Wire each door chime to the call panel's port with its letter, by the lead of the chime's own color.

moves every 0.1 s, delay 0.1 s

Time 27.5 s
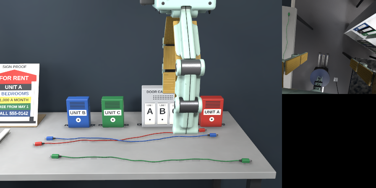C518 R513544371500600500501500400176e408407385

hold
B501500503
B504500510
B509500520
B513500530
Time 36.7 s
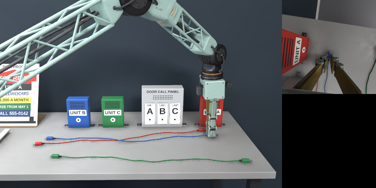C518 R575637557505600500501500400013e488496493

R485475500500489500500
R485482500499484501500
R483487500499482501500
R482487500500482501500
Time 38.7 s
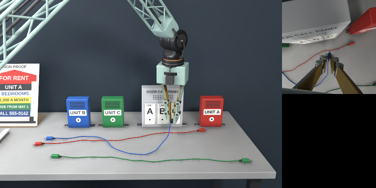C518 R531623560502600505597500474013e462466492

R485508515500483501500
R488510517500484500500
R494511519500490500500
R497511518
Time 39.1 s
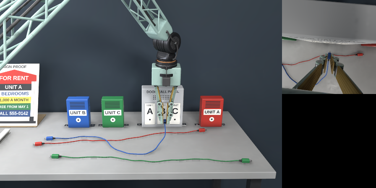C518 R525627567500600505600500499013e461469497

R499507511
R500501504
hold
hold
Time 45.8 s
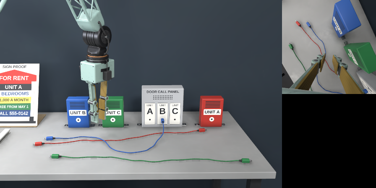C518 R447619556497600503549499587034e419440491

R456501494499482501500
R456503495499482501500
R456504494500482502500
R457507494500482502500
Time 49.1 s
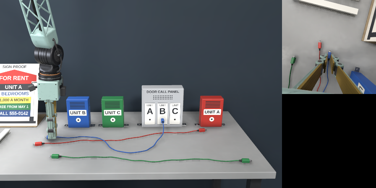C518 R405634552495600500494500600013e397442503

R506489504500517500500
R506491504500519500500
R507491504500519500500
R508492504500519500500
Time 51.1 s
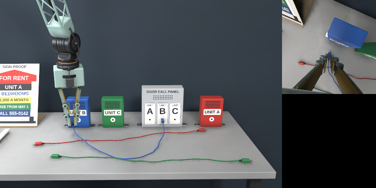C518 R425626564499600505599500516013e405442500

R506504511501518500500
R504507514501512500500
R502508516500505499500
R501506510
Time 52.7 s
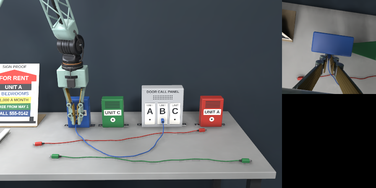C518 R427629574500600505600500500013e406447507

R500500507
R500500508
R501500509
R501500509
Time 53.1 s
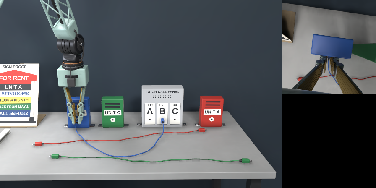C518 R427629575500600504600500500013e406448507

R501500510
R500500509
R500500510
R501501511
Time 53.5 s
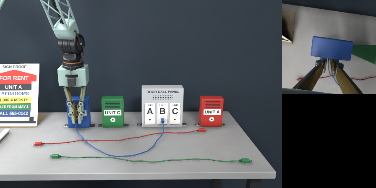C518 R427629576500600503600500500013e406448508

R500501501500500500500
R501501501502500500500
hold
R500500501
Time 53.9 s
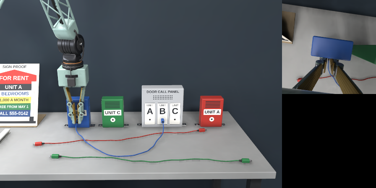C518 R427629575499600505600501500013e406448507

hold
hold
hold
R501500500502500500500
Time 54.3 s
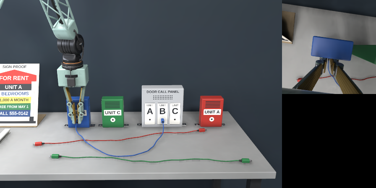C518 R427629575499600505600501500013e406448507

R501500499
R501500499500500499500
hold
hold
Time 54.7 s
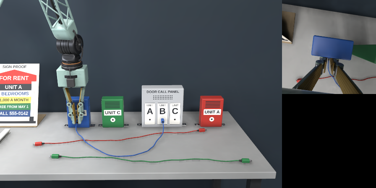C518 R427629575500600505600500501013e406448507

R501500499500500500521
hold
hold
hold
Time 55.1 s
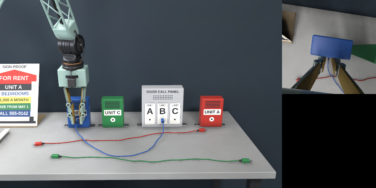C518 R427629575500600506600500501034e406448507

hold
hold
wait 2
R498490489
R497481477500499500500
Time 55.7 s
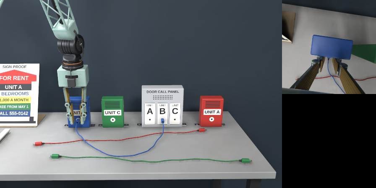C518 R427628574500600505600500501034e406446505

R495480475500495500500
R493489481499490500500
R491495484499485500500
R491496486499482501500
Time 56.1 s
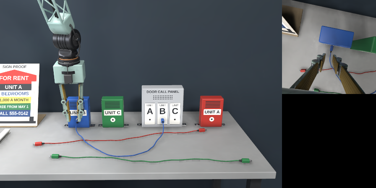C518 R424622564500600506599499515034e403439497

R492498488499481501500
R491499489499482500500
R490499489499482500500
R490501489499481500500
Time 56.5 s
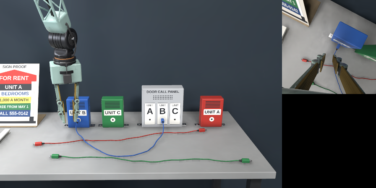C518 R420621560499600506592499538034e402437495

R491501489499481501500
R490502490499482501500
R490503490500482500500
R489503490500481500500
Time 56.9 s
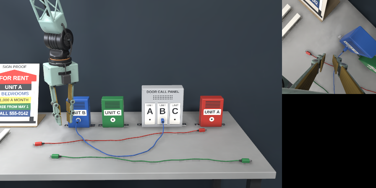C518 R416622555497600504578500563034e400436494

R489503490499481500500
R489503490499482501500
R489503491500482501500
R489503491500481500500
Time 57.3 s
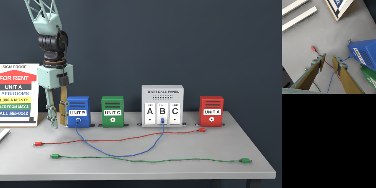C518 R411623551496600503557500582034e398435493

R489503491499482500500
R489503490499482501500
R489503491500482501500
R489503491500481500500
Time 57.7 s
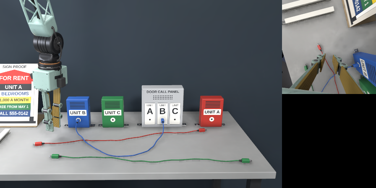C518 R406625547495600502531500595034e396435493

R489503490499481500500
R489503490499482500500
R490503491500482501500
R489503490500482501500
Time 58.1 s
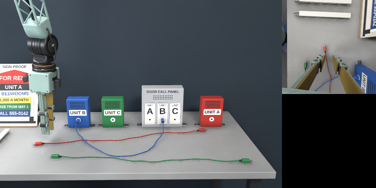C518 R401626543496600500503500600034e393435494

R488503489500485500500
R487503489500488500500
R492502493
R498501498499498501500
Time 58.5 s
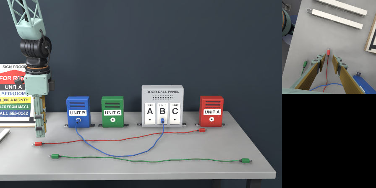C518 R396627538496600500482499598034e391434493

R500500500
hold
hold
hold
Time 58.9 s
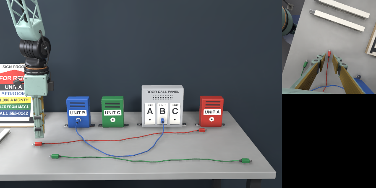C518 R396627538495600499481500598034e391434494

R500513500
R500524500
R500526501
R500517500
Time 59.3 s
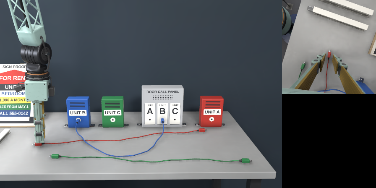C518 R396635538495600498481501598034e392440501

R500509500
hold
hold
R500500500500500500466
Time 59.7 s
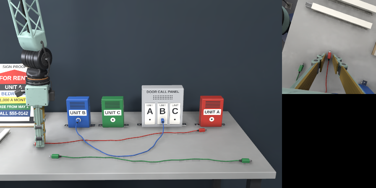C518 R396638538495600499481500598034e393441503

R500500500
hold
hold
hold
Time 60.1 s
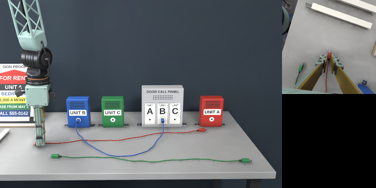C518 R396638538495600499481500598013e393441503

hold
hold
hold
R510486502500502500500
R520473504500505500500
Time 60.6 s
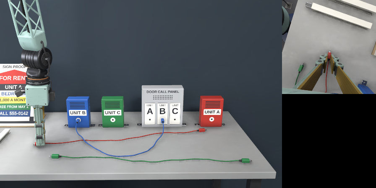C518 R399634539495600499483500599013e393440501

R529468505500511500500
R534475506500516500500
R539481507500518499500
R542487508500519499500
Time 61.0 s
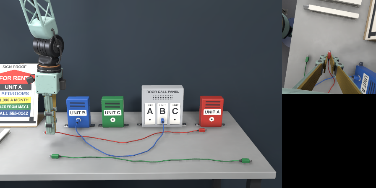C518 R412624541494600501503499600013e401434490

R544494508499519499500
R545498507499519498500
R544500508500520498500
R544500509500520498500
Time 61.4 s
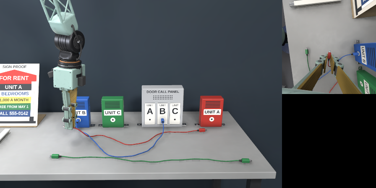C518 R431622545493600501532501595013e411436489

R545500509500519498500
R544500508500519498500
R544500508501519498500
R544500508501519498500
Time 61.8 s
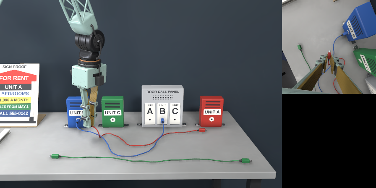C518 R450622548494600503558501581013e422439489

R544500508500519498500
R544500509500519498500
R544500509500519498500
R545500508500519498500
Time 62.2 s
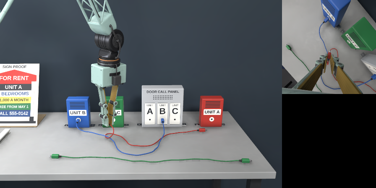C518 R472621552495600504581501558013e432443489

R544500508500519498500
R545500509501519498500
R544500509501519498500
R544501510501519498500
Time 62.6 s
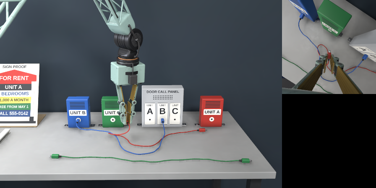C518 R491621555497600505595501532013e442449489

R542502512500519498500
R540506517500519498500
R533512524500517498500
R526517529501515498500
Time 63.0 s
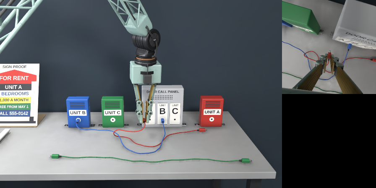C518 R506623562498600504600502509013e451458494

R514518528501509498500
R504514522
R500508513502500498500
hold
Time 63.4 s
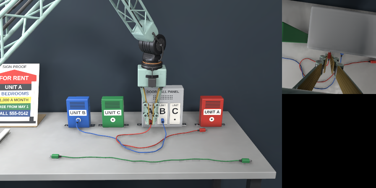C518 R510629571500600504600500500013e454466500

hold
hold
hold
hold
hold
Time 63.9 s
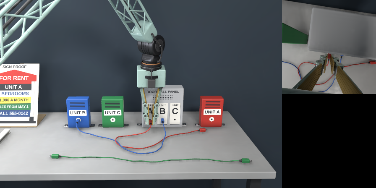C518 R510629571500600505600500500013e454465500

R499500501
R498500503
R499501505
R499501506
R500500506
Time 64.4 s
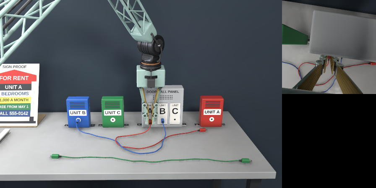C518 R510630572500600505600500501013e453466501

R500499505
R500500505
R499500505
R500500506
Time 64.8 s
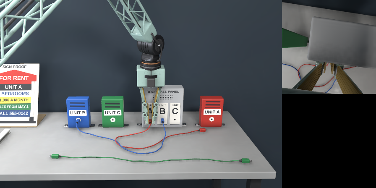C518 R510629574500600505600500500013e453467502

R500500507
R500500508
R500500508
R500500507
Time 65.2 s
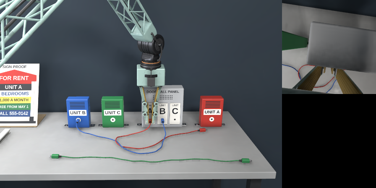C518 R510629576500600504600500500013e453468503

R500500507
R500500509
R500500510
R500501512
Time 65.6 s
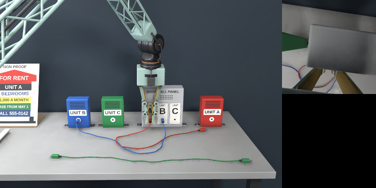C518 R510629576500600503600500500013e453468504

R500501501501500500500
hold
hold
R499500502
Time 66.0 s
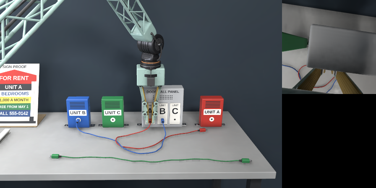C518 R510629576500600504600500500013e453468503

hold
hold
R499500500502500500500
hold
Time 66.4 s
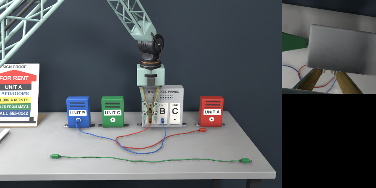C518 R510629576500600504600500500013e453468503

R499500499
hold
hold
R500500500
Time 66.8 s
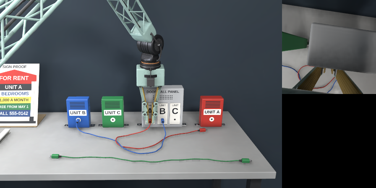C518 R510629576500600505600500500013e453467503

R500500500500500500500
hold
hold
R500500500500500500513
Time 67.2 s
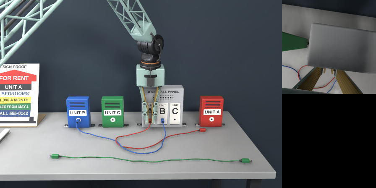C518 R510629576501600505600499500013e453467503

hold
hold
hold
hold
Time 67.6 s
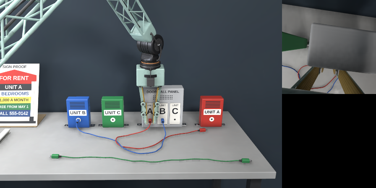C518 R510629576501600505600499500026e453467503

hold
hold
hold
R499500500
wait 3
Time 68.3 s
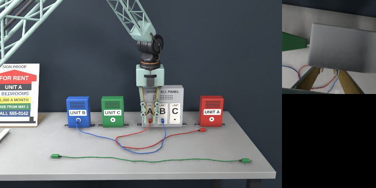C518 R509629576501600505600499500026e453467503

R502491488
R504482476
R509478472501504501500
R514484479500510501500
